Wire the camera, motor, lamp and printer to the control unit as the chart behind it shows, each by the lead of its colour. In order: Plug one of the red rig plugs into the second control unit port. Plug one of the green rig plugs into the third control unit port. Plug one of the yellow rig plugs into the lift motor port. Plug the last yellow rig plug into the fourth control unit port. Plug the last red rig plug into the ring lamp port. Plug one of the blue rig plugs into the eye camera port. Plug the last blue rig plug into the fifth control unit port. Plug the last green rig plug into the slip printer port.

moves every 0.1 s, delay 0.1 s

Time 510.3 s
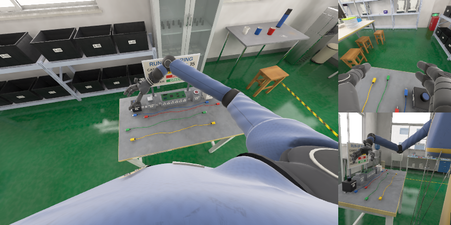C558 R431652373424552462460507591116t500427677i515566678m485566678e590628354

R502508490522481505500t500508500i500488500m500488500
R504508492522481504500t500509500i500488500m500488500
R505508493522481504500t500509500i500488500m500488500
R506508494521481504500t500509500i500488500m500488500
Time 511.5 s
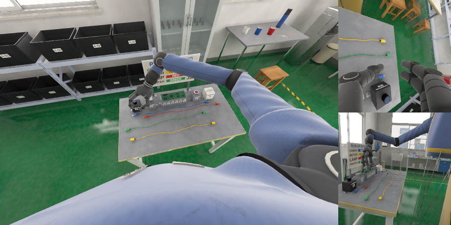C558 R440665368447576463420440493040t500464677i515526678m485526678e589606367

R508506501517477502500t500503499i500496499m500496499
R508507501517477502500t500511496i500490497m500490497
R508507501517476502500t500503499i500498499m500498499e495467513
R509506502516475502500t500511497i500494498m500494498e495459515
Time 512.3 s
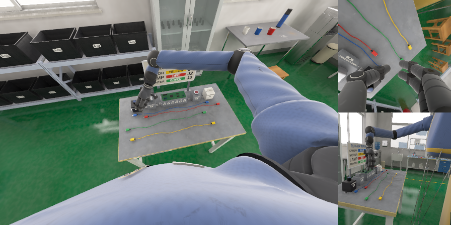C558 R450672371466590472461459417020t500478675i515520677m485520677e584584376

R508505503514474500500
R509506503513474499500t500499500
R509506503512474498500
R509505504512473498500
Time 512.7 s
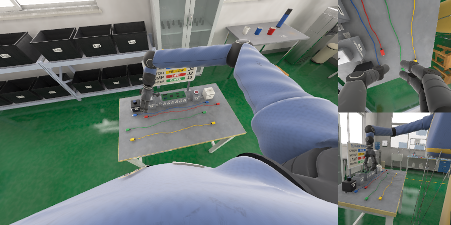C558 R453675372475594478494476403026t500475676i515523678m485523678e580576379

R507507504512473498500
R505509504511473497500e482483505
R502510504510473496500
R499509505509473496500
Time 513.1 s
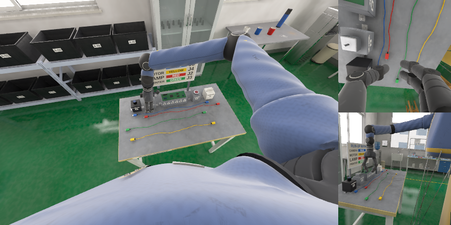C558 R458679375487598488539494408026t500475676i515523678m485523678e573568381

R498510504508474495500
R498509504508476495500
R497511504506480495500
R496513505505484496500
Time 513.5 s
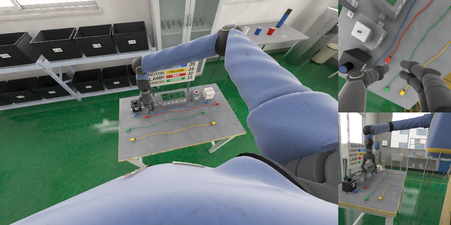C558 R458684378497600496571500430026t500475676i515523678m485523678e562563382

R494514506503490498500
R494514506502496499500
R495511504
R496507502
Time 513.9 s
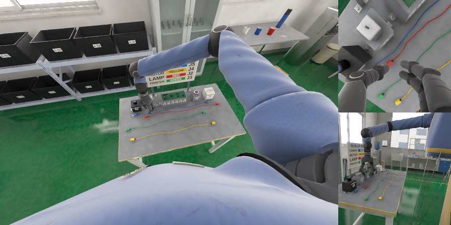C558 R456691381500600500580500440026t500475676i515523678m485523678e555564382

R498503501
hold
hold
hold
hold
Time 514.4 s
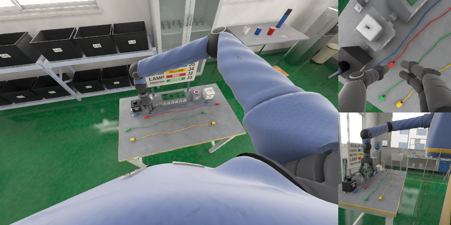C558 R455692382500600500580500439026t500475676i515523678m485523678e554565382

hold
R498498498
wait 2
R499499498t500499500i500501500m500501500
R495503497t500496500i500504500m500505500
R491508496i500504500m500504500
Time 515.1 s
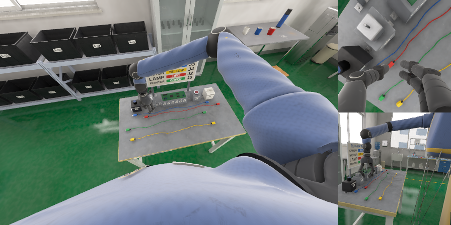C558 R455692381500600500580500439026t500475676i515523678m485523678e554565382

R485516494m500503500
R481522493500499500500e479514497
R487528494i500501500
R494529497500499500500
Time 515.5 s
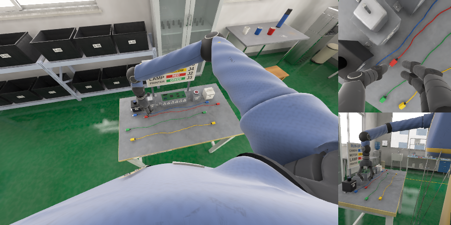C558 R449699379500600500580500440034t500471676i515527678m485527678e547570381

R499526499
R500520499501499501500
R499513499
R499507498
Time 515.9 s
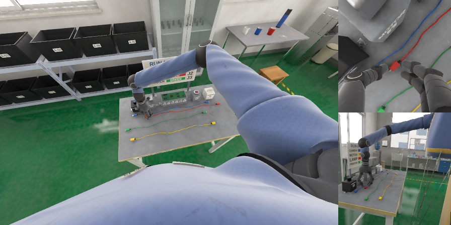C558 R448710379501600499581499441034t500471676i515527678m485527678e544578380

hold
R499500499
hold
hold
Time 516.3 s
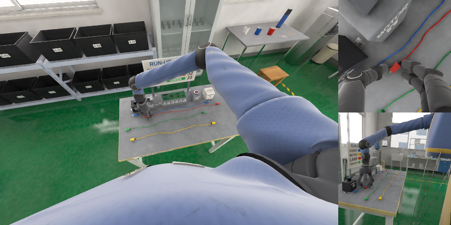C558 R448713379500600500581500441034t500471676i515528678m485527678e544579380

Rt500504500i500496500m500496500
Rt500503499i500497499m500497499
R500498500t500512496i500490497m500490497
R500498501t500503499i500497499m500497499
R500499501t500508498i500493498m500493498
R499501500t500495503i500503502m500503502
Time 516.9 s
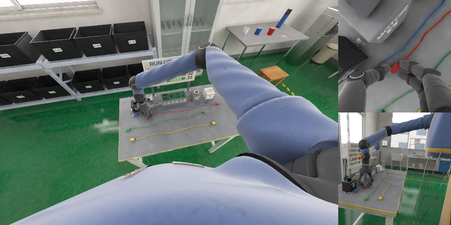C558 R448713379500600500581500441019t500479674i515521676m485520676e544579380

R499502499
R499499499t500495502i500505502
hold
Rm500501500
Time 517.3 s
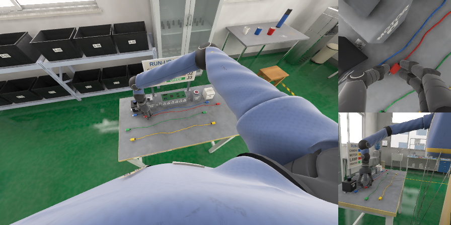C558 R448714380500600500581500441025t500475677i515523678m485523678e544579380

hold
hold
hold
hold
R500500499
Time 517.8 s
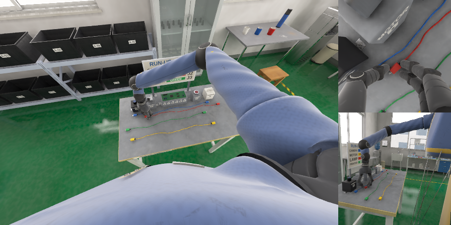C558 R448714380500600500581500441026t500475677i515524678m485523678e544579380

R500501499t500504500i500496500m500495500
R499501499t500505500i500495500
Rt500505500i500495500m500495500
Rt500505500i500495500m500494500
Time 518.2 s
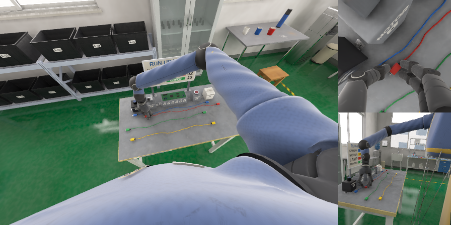C558 R448714380500600500581500441020t500478677i515522678m485520678e544579379

Rt500505500i500495500m500495500
Rt500499500i500499500m500498500
Rt500505498i500495498m500495498
Rt500510496i500491497m500492497
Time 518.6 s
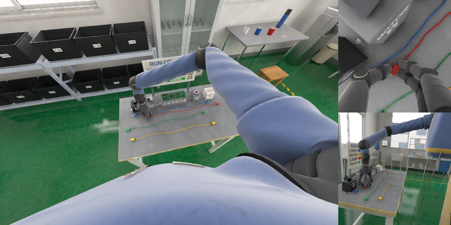C558 R448714380500600500581500441014t500481677i515519679m485517679e544579380

Rt500514495i500489497m500489496
hold
Ri500492497
hold
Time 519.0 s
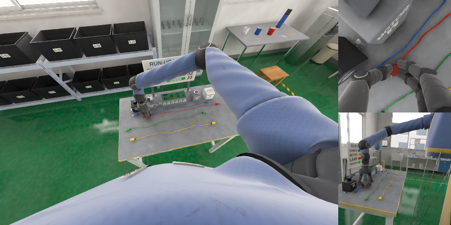C558 R448714380500600500581500441009t500484676i515516678m485516678e544579379

hold
R499499499t500509496i500494497m500491496
R499498499t500502498i500499498m500497498
Rt500494500i500505500m500504499
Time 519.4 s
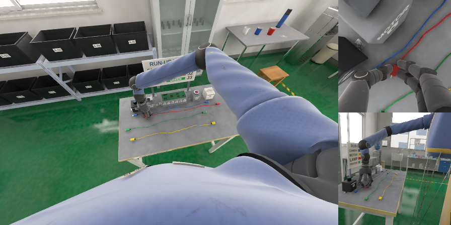C558 R448714380500600500581500441009t500484676i515515678m485516678e544579379

R499498499t500492501i500508501m500506500
R499498498t500492501m500506500
R498499496t500496501
R498502497m500501500
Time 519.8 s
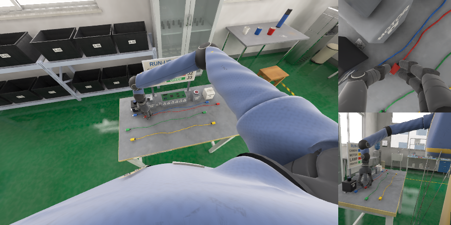C558 R448714380500600500581500441022t500477676i515521678m485521678e544579379

R498503498
hold
hold
Rt500505500i500497501m500496500
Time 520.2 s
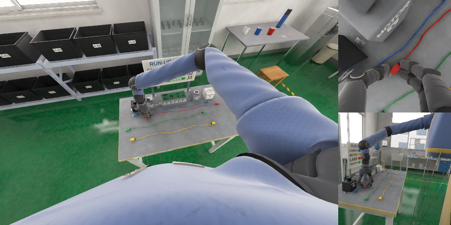C558 R447714379500600500581500441025t500476677i515522678m485523678e543580379

Ri500496501
Rt500506500m500495500
Rt500506500i500494500m500495500
Rt500503500i500494500
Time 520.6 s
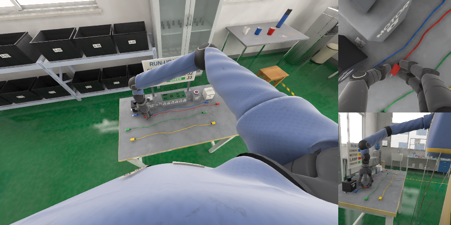C558 R447714379500600500581500441017t500480677i515521678m485519678e543580379

R499501499500500500500t500500499i500494499m500500501
Rt500499499i500493499m500501500
Ri500493499
hold
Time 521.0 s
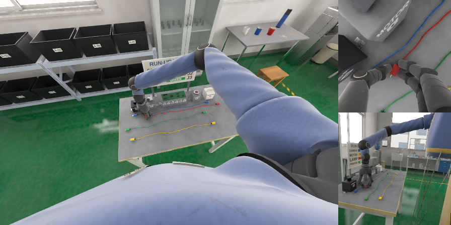C558 R447714379500600500581500441014t500481677i515517678m485518679e543580379

Rt500503499i500497499m500496499
Rt500508498i500495498m500493498
Rt500512496i500492497m500490497
Rt500511496i500491497m500490497
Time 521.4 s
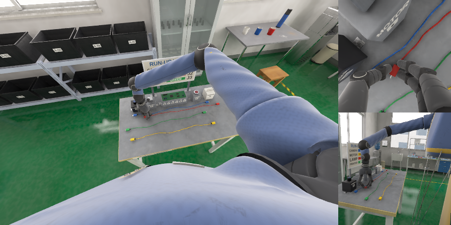C558 R447714379500600500581500441011t500482676i515515678m485516678e543580379

Rt500510496
R500500500t500510496
hold
hold
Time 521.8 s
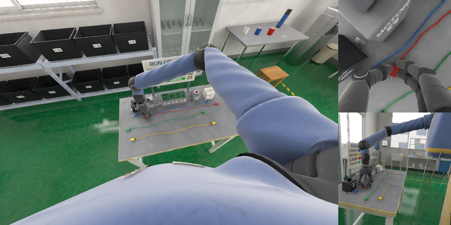C558 R447715379500600500581500441008t500484676i515513677m485516678e543580379

hold
hold
hold
hold
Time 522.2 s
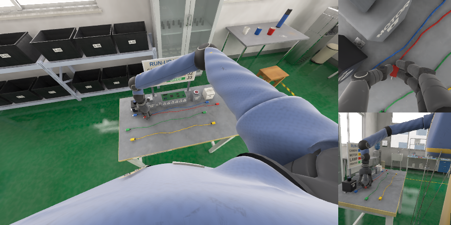C558 R447715379500600500581500441007t500485676i515512677m485516678e543580379

hold
hold
hold
hold
